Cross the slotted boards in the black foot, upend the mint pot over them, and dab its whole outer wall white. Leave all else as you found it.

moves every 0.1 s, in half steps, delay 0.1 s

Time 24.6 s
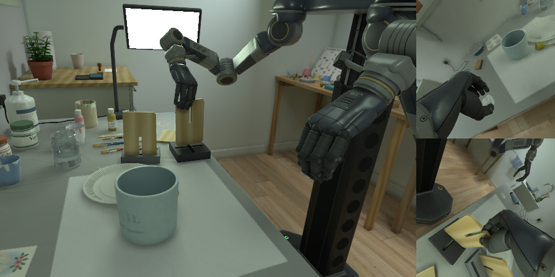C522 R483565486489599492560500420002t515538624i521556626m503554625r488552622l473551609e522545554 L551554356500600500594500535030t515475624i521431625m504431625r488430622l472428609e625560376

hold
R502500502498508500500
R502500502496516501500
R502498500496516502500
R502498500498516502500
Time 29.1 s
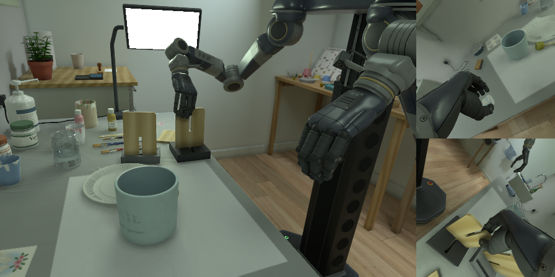C522 R483573486487599491549498413010t515534624i521560626m505559625r487557622l473556609e529551554 L551554356500600500594500535030t515475624i521431625m504431625r488430622l472428609e625560376

Ri500503500m499504500r500506500l500507500
Rt500499500l500505500
hold
R502484502
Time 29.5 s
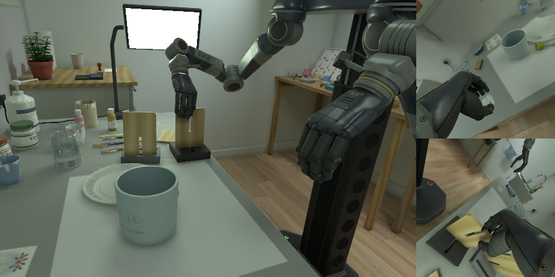C522 R483573486487599491549498413020t515529624i521564625m504564625r487564622l473566609e529551554 L551554356500600500594500535030t515475624i521431625m504431625r488430622l472428609e625560376

R502460500
R487448494500502498500
R464450487498504496500
R434460476495510495500
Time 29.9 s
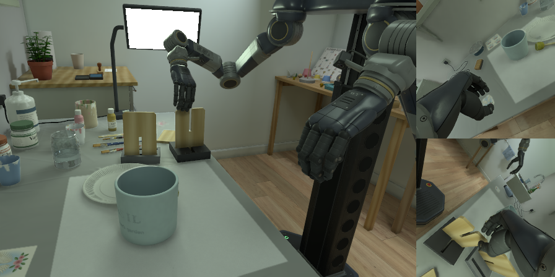C522 R481565485488599491548498412020t515529624i521564625m504564625r487565622l473567609e526548554 L551554356500600500594500535030t515475624i521431625m504431625r488430622l472428609e625560376

R413474467495514495500e438454470
R406484460498516496500e439450462
R404492458500516500500e443454453
R406496456502518502500e448456444
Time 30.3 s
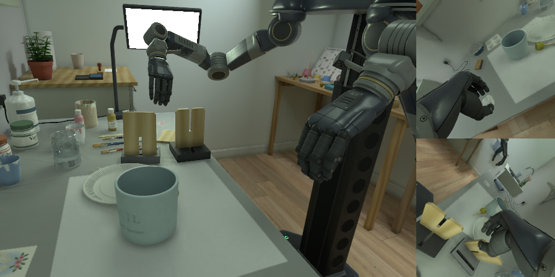C522 R460559476490599490537494407020t515529624i521564625m504564625r487565622l473567609e510536545 L551554356500600500594500535030t515475624i521431625m504431625r488430622l472428609e625560376

R407502454502520502500e452456440
R420504458502518504500
R442504469502512504500
R467502482501508504500
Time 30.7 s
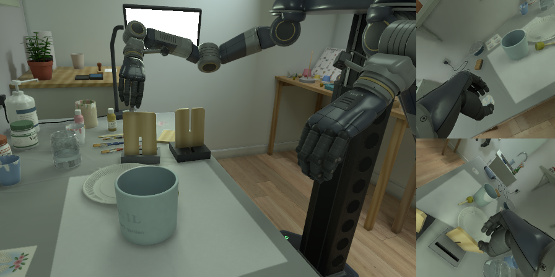C522 R442560467489599493526496403020t515529624i521564625m504564625r487565622l473567609e501528533 L551554356500600500594500535030t515475624i521431625m504431625r488430622l472428609e625561376

R487502496500504502500
hold
hold
hold
R502500504
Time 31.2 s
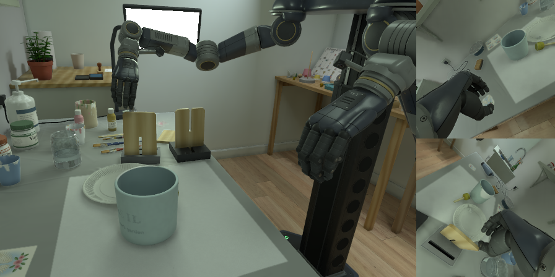C522 R441560466488599493524496403020t515529624i521564625m504564625r487565622l473567609e501527532 L551554356500600500594500535030t515475624i521431625m504431625r488430622l472428609e625561376

R502498516492494501500
R502496528486490500500
R504500532484488500500
R508504527486488500500
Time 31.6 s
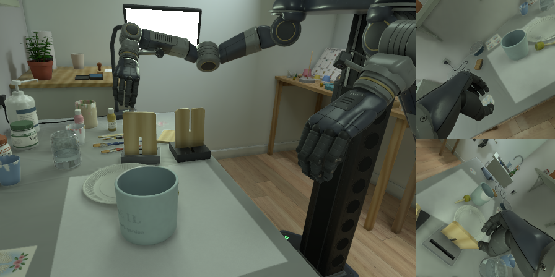C522 R441560470489598484530488405020t515529624i521564625m504564625r487565622l473567609e502529534 L551554356500600500594500535030t515475624i521431625m504431625r488430622l472428609e625561376

R508506515492492499500
hold
hold
hold
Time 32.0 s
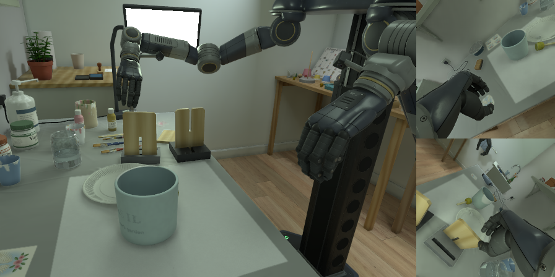C522 R441561472490598480533485407020t515529624i521564625m504564625r487565622l473567609e503530535 L551554356500600500594500535030t515475624i521431625m504431625r488430622l472428609e625561376

hold
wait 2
R500512500
R502526498
R502536498
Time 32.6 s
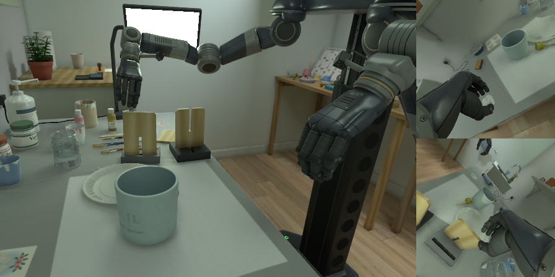C522 R441563472490598481533485407020t515529624i521564625m504564625r487565622l473567609e503531534 L551554356500600500594500535030t515475624i521431625m504431625r488430622l472428609e625561376

R502536498
R503534496
R504526498
R502514500
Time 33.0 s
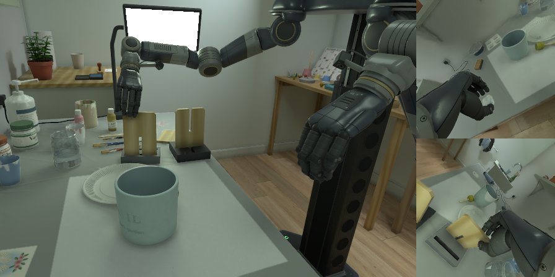C522 R441570471490598481533485407020t515529624i521564625m504564625r487565622l473567609e504533533 L551554356500600500594500535030t515475624i521431625m504431625r488430622l472428609e625561376

hold
hold
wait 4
R502496502
hold
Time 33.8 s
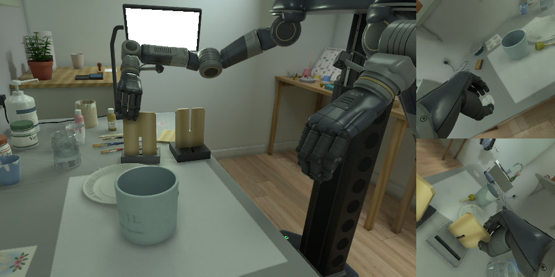C522 R441572471490598481533485407020t515529624i521564625m504564625r487565622l473567609e504534533 L551554356500600500594500535030t515475624i521431625m504431625r488430622l472428609e625561376

hold
hold
Rt500506500i500495500m500495500r500494500l500495500
hold
Rt500506500i500494500m500495500r500494500l500495500
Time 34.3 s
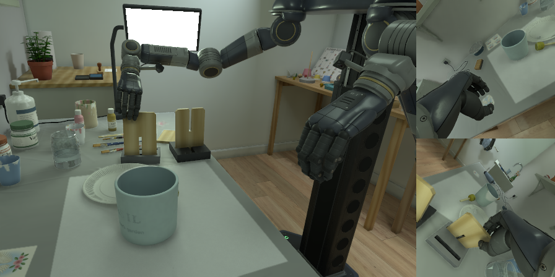C522 R441572471490598481533485407012t515533625i521560626m504560625r487560622l473563609e504534533 L551554356500600500594500535030t515475624i521431625m504431625r488430622l472428609e625561376

Rt500505500i500494500m500495500r500494500l500495500
Rt500505500i500499500m500495500r500494500l500495500
Rt500505500m500495500r500494500l500494500
Rt500500499m500495500l500495500
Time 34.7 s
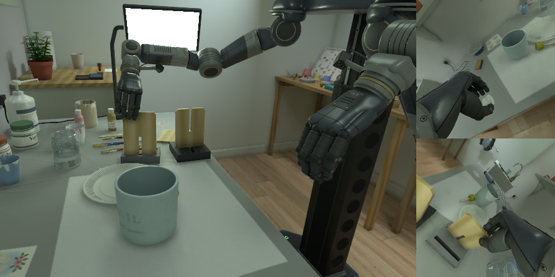C522 R441571471490598481533485407004t515537625i521559626m504555626r487553622l472557609e504534533 L551554356500600500594500535030t515475624i521431625m504431625r488430622l472428609e625561376

Rt501512496i500490497m500497498r500497499l500495500
Rt503524490i499485495m501495497
Rt504533484i499482493m501493495
Rr501495498
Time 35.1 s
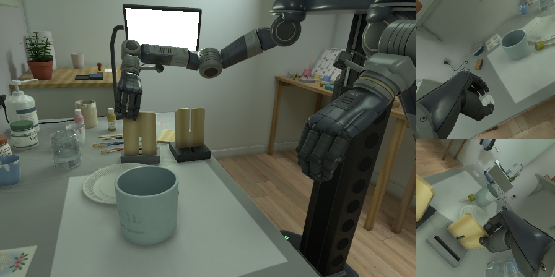C522 R441572471490598481533485407001t516539624i521557626m504554625r487551622l472552610e504534533 L551554356500600500594500535030t515475624i521431625m504431625r488430622l472428609e625561376

Ri499481492m500491496
Rm500491496
hold
R502484504502500500500
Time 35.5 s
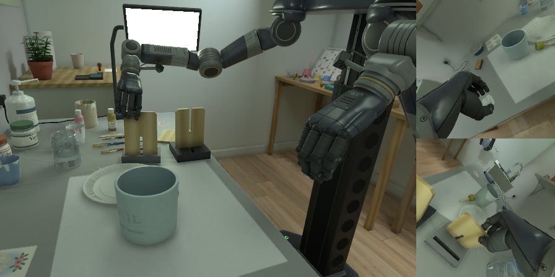C522 R441571471490598481533485407001t519538624i528555626m504553625r487550622l472552609e504534533 L551554356500600500594500535030t515475624i521431625m504431625r488430622l472428609e625561376

R503454506502502500500e491478511
R507430511500512498500t499532484m501493496r502494498e497480527
R520422518501528494500
R531422522503540492500i492482491r501494497
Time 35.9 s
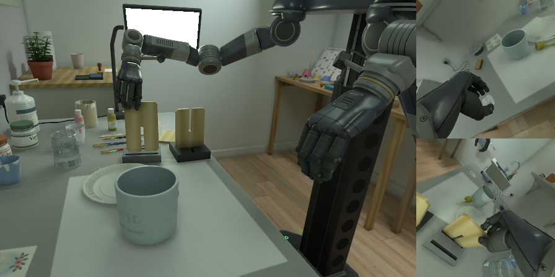C522 R443559473490598483523486404001t519538625i528555625m504553625r488551622l472552609e505531539 L551554356500600500594500535030t515475624i521431625m504431625r488430622l472428609e625560376

R538424525503546494500
R540426525503546494500
R544430525503546494500e522494548
R548432526503546494500
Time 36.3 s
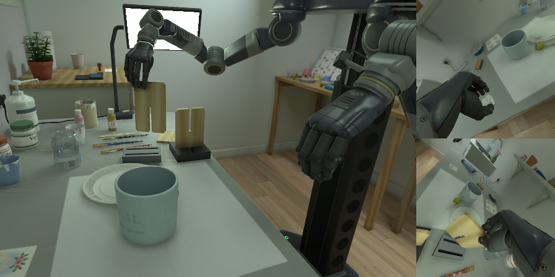C522 R451543479490599489488488401001t518538624i525555626m504553624r487550621l472552609e510532550 L551554356500600500594500535030t515475624i521431625m504431625r488430622l472428609e625560376

R554434527505546493500
R558436527505546493500
R560442528503546496500
R564448528504546498500
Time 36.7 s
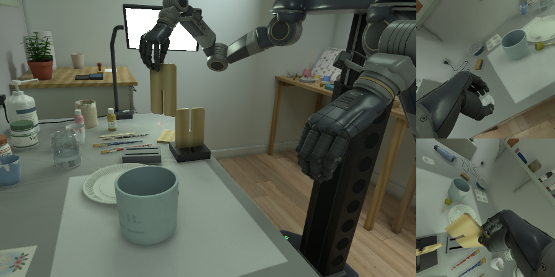C522 R463530485490599496455492411001t518538624i525555626m504553624r487550621l472552609e514529558 L551554356500600500594500535030t515475624i521431625m504431625r488430622l472428609e625560376

R570456529506546497500e513472535
R576468528506548497500t498532484i495480490e512470533
R578484526504548499500e514478526
R569500521502542500500e516482526
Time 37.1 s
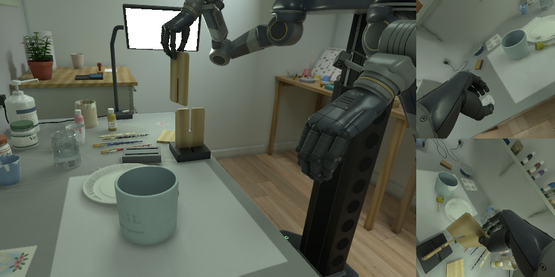C522 R479523492490599503427495432001t516539624i520556625m504553624r487549621l472552609e518524565 L551554356500600500594500535030t515475624i521431625m504431625r488430622l472428609e625560376

R554518515502534500500i500481492e517478526
R533520508502522500500e513480521
R514510502i497480491
R504502499i491481491m501494497r502492496
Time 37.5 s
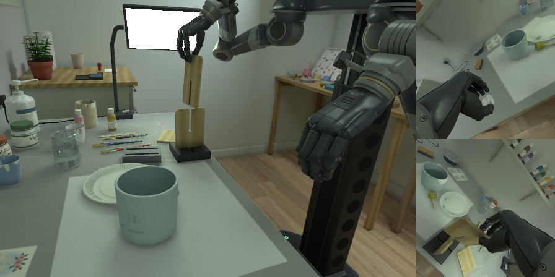C522 R486526494491599506416495446001t515537625i525554625m504553624r487551622l472552609e520521569 L551554356500600500594500535030t515475624i521431625m504431625r488430622l472428609e625561376

Rt502534483i495482491
R502500500500500500500t504533484i501484493r501496498
hold
Ri500482492r501497499
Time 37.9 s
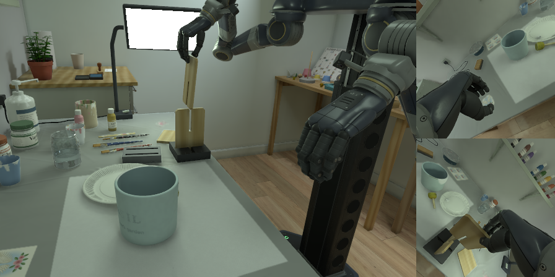C522 R486527494491599506416495446001t514538624i520556626m505553624r488549621l472552609e520521569 L551554356500600500594500535030t515475624i521431625m504431625r488430622l472428609e625561376

hold
R502498502
hold
hold
R499500496499498494500
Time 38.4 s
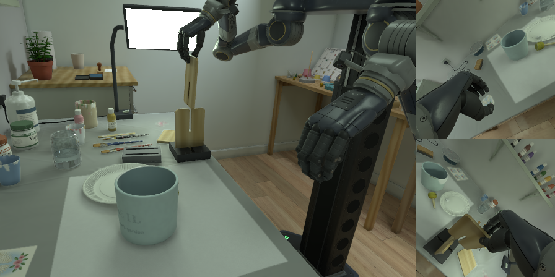C522 R486526494491599506416496446001t515538624i521556626m505553625r488550622l472552609e520521569 L551554356500600500594500535030t515475624i521431625m504431625r488430622l472428609e625561376

R499500492496498488500
R499500494
hold
hold
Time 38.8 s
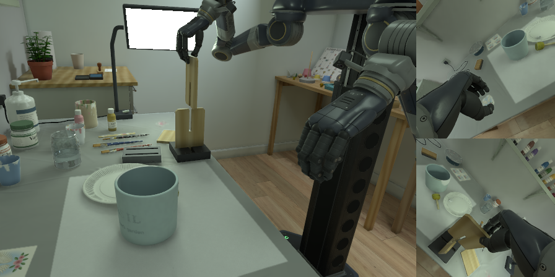C522 R486527492496600504416499445001t515538624i521556626m505553625r488550622l472552609e519521568 L551554356500600500594500535030t515475624i521431625m504431625r488430622l472428609e625561376

hold
Rt504532484i498481491
hold
hold
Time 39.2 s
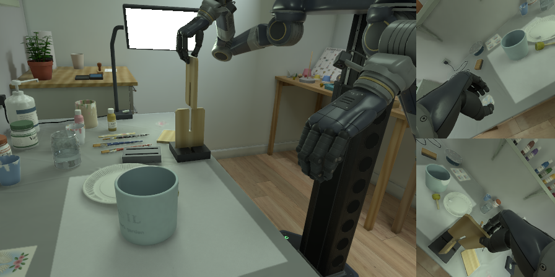C522 R486527493496600504416499445001t515538624i523555626m505553625r488551622l472552609e519521568 L551554356500600500594500535030t515475624i521431625m504431625r488430622l472428609e625561376

Ri496480490r501494497
R502500502
R502510502i497481491
R500524502502502502500t504532484i501482492r500497498
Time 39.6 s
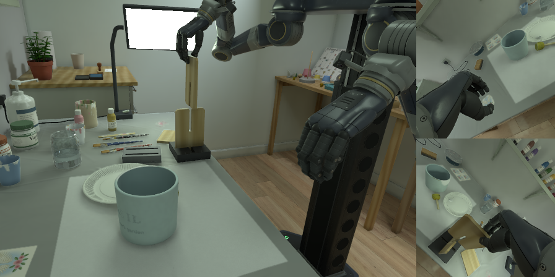C522 R486527493496600504416499445001t515538624i519556625m505553624r488549621l472552609e520522568 L551554356500600500594500535030t515475624i521431625m504431625r488430622l472428609e625561376

R500540502
R502556502i496480490m500494497
R502570502e537548507
R502576502e545552506
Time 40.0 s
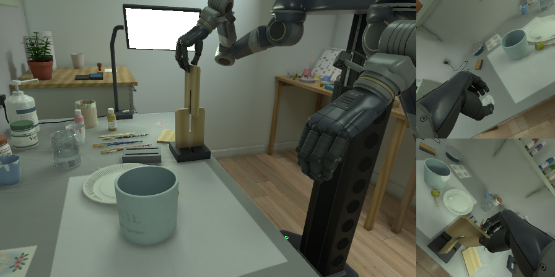C522 R486536493495600506416499446001t516538624i525554625m505553625r488552622l472552609e523527569 L551554356500600500594500535030t515475624i521431625m504431625r488430622l472428609e625561376

R504568501e543548503
R504558499i498481491e536540499
R502558502e536538499
R502560502e540538499
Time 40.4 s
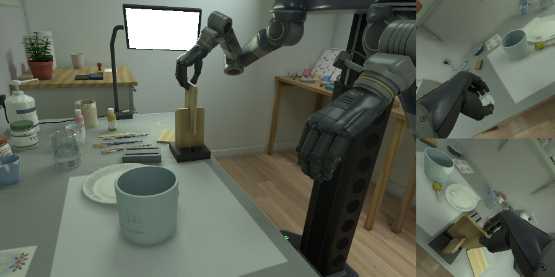C522 R486551493495600506416499446001t516538624i523555625m505553625r488551621l472552609e532538570 L551554356500600500594500535030t515475624i521431625m504431625r488430622l472428609e625560376

R504554501i493479489e538532497
R504544499
R502526500
Rt503533484i497481491
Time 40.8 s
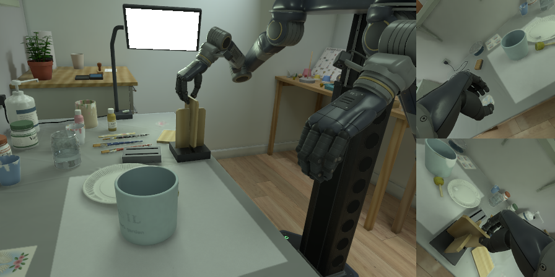C522 R486564493495600506416499446001t516538624i522555625m505553625r488551621l472552609e541545569 L551554356500600500594500535030t515475624i521431625m504431625r488430622l472428609e625560376

hold
hold
R502498502
hold
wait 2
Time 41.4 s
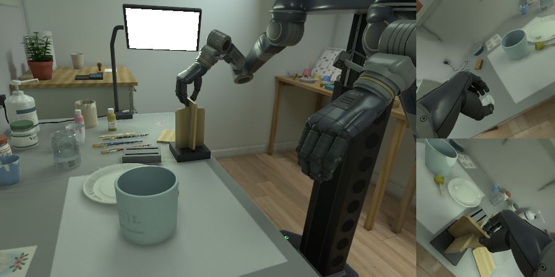C522 R486564493495600506416499446001t516538624i522555625m505553625r488550621l472552609e541545569 L551554356500600500594500535030t515475624i521431625m504431625r488430622l472428609e625560376

R500500502500504498500
R498504502499506494500
R498508502
R502508502
R502510502
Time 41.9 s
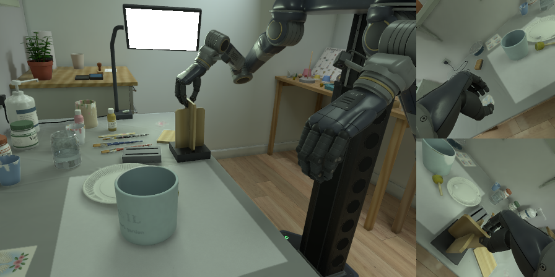C522 R486565493498600505415501448001t516538624i522555625m505553625r488550621l472552609e540546569 L551554356500600500594500535030t515475624i521431625m504431625r488430622l472428609e625560376

R502510500
R502510500
R502510502
R502510502
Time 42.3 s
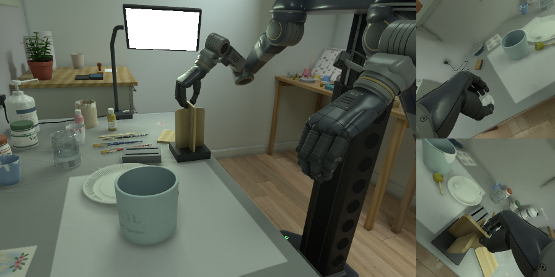C522 R486567493498600505415501448001t516538624i522555625m505553625r488550621l472552609e542547568 L551554356500600500594500535030t515475624i521431625m504431625r488430622l472428609e625560376

R502510502
R502510500
R502510500
R502508502
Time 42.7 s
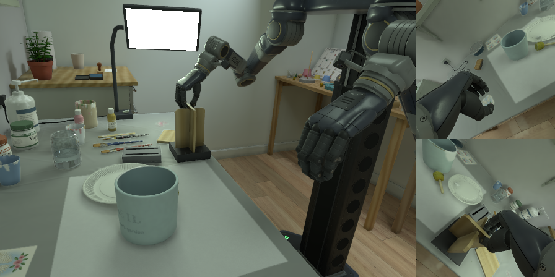C522 R486570493498600505415501448001t516538624i522555625m505553625r488550621l472552609e544548568 L551554356500600500594500535030t515475624i521431625m504431625r488430622l472428609e625560376

R502508502
hold
hold
hold
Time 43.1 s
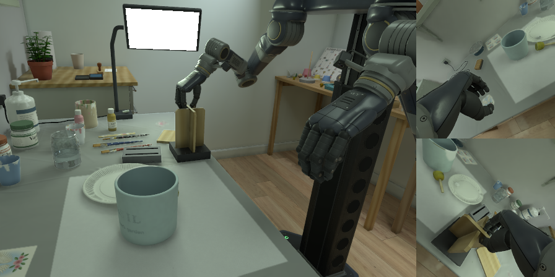C522 R486571493498600505415501448001t516538624i522555625m505553624r488550621l472552609e545549568 L551554356500600500594500535030t515475624i521431625m504431625r488430622l472428609e625560376

Ri498479490m500495498r501497499 L470504504506504497500
L439510508511506494500
Rt503532484i499480491 L409514514517510494500
Ri502483492 L393516516519512493500
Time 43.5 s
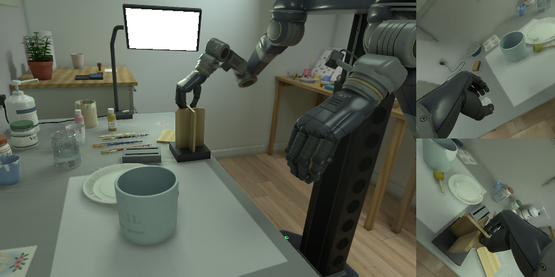C522 R486571493498600505415501448000t516539624i518555625m505553625r488551621l472552609e545549568 L542556357503600506595495532030t515475624i521431625m504431625r488430622l472428609e617557369

L387516519520510497500
R502504502i499480490 L388516521518510500500e425472469
Ri495478489 L388514523516510502500e426472477
L388514525515508504500e424474488
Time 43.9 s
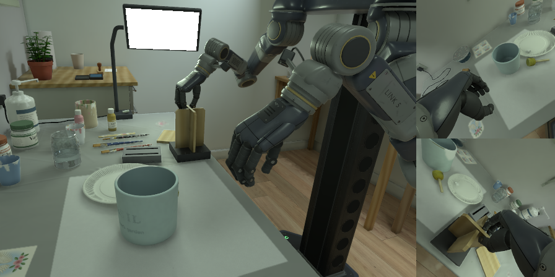C522 R486571493498600505414501448001t518539624i523555625m505554625r488551621l472552609e545549568 L520559361507598519596488524030t515475624i521431625m504431625r488430622l472428609e604552363

Rt501531484i500481491m500494497 L387512529515508506500e423476496
L389510529513508508500e424476502
Ri502482493 L389510531511508509500e424478508
Rt501531485i504484494m500493497 L392510534509508511500e423476514
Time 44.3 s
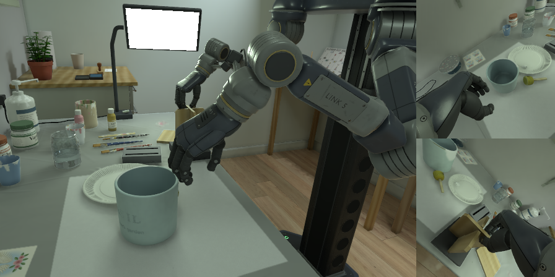C522 R486571493498600505415501448000t516539624i517555625m504554625r488551622l472552609e545549568 L493562367506595530598489515030t515475624i521431625m504431625r488430622l472428609e583544361

Rt501530485i501481492 L392510538509508511500e424474520
Ri496477489 L392510538509506511500
L394514540507506511500
L402520539507506511500
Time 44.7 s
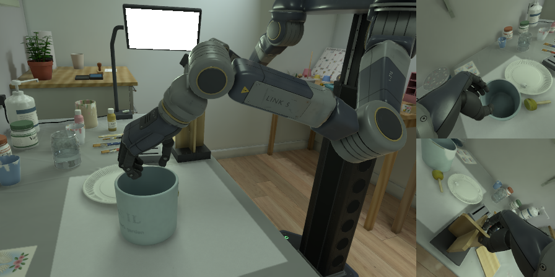C522 R486571493498600505414501448000t518539624i522556626m504553625r488551622l472552609e545549568 L469565376502593537599494509030t515475624i521431625m504431625r488430622l472428609e566538367

Rt499531485i499480491r500496498 L429530531505504509500
L460536519503502508500
L485526506
Ri497479490
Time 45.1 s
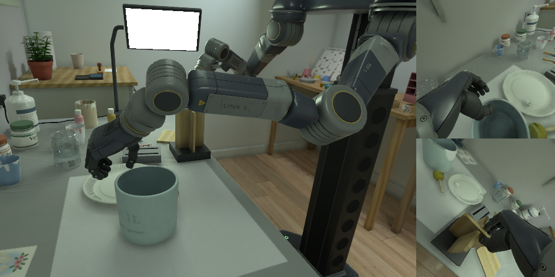C522 R486571493498600505415501448001t517539624i522556626m504554625r488551622l472552609e545549568 L455571382499591541600499505030t515475624i521431625m504431625r488430622l472428609e558536373

hold
hold
hold
hold
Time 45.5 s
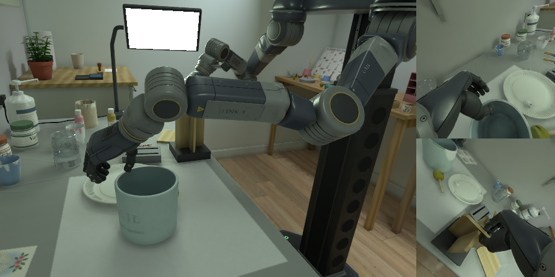C522 R486571493498600505415501448001t517539624i521556626m504554625r488551622l472552609e545549568 L455572382498591541600500506030t515475624i521431625m504431625r488430622l472428609e558537373

hold
L502498500
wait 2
R502498500500500500500 L502498500
Rt498530485r501495498
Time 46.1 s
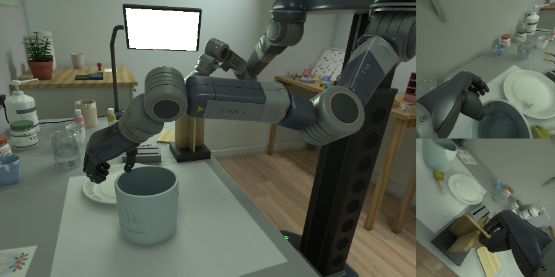C522 R486571493498600505415501448001t517539624i521556626m504554625r488551622l472552609e545549568 L455572382498591541600500506030t515475624i521431625m504431625r488430622l472428609e558537373

hold
hold
hold
R502500502t498520492i499486494m500495498r500497499 L504518499
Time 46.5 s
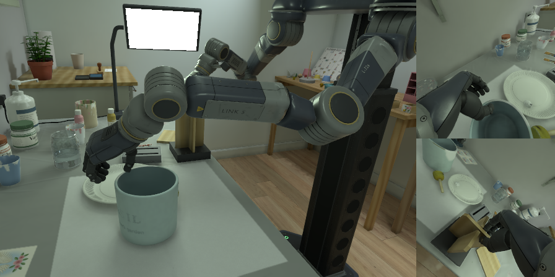C522 R486571493498600505415501448001t516539624i521556626m504554625r488551622l472552609e545549568 L455572381498591541600500506030t515475624i521431625m504431625r488430622l472428609e558536373

R502496502t499505499i500497499m500499500r500499500 L504538499
R502478500t500499500i500501500m500501500r500501500l500501500 L502552500
R502458500t500498500i500502500m500502500r500503500l500503500 L502556500
R502450500t500497499i500503499m500504499r500504500l500504500 L502550500
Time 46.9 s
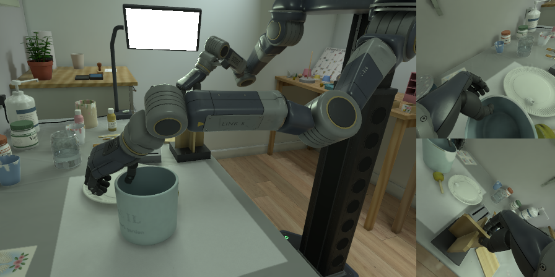C522 R486567493498600505415501448005t517536625i521558626m504555626r487553622l472553609e542547568 L455582381498591541600500505030t515475624i521431625m504431625r488430622l472428609e558539375

R502454500t499496500i500505500m500506500r500507500l500507500 L502540500
R504470499t499493500i500507500m500508500r500510500l500509500 L502522500
Ri500504500
Rt499497500r500505500l500507500
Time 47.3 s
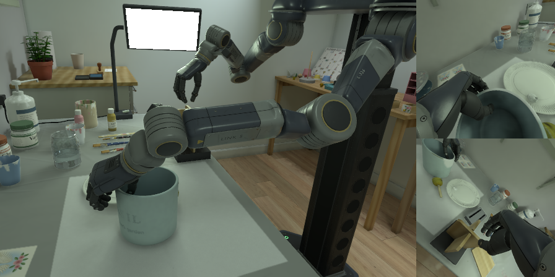C522 R486560493498600505415501448017t516531625i521564626m504562625r487561622l472561609e538544568 L455588381498591541600500505030t515475624i521431625m504431625r488430622l472428609e558541377

hold
hold
hold
R500500500
R500502500 L504498501
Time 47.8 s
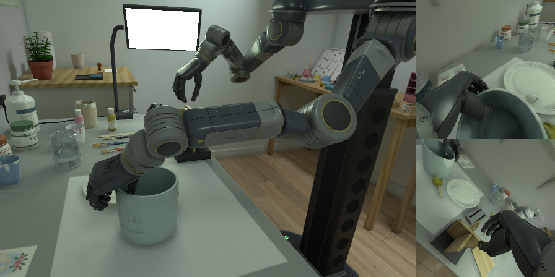C522 R486560493498600505415501448020t515529625i521564625m504564625r487564622l472566609e538544568 L455588381498591541600500506030t515475624i521431625m504431625r488430622l472428609e558541377

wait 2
L502498500
hold
Rt500492500i500508500m500508500r500508500l500508500 Lt500496500i500504500m500504500r500505500l500505500
Rt500484500i500516500m500516500r500517500l500513500
